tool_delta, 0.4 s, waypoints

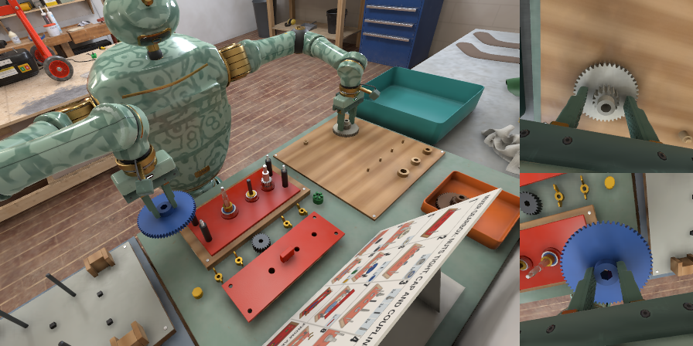R -267 424 393, 0 100 0, -77 0 -64, 30. L 250 557 853, 0 100 0, -77 0 -63, 52. Base. Camera 585, -8 66 74, 99 12 0

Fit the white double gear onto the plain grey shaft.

R500500499500500500490 L501500501500500500467 B500500500
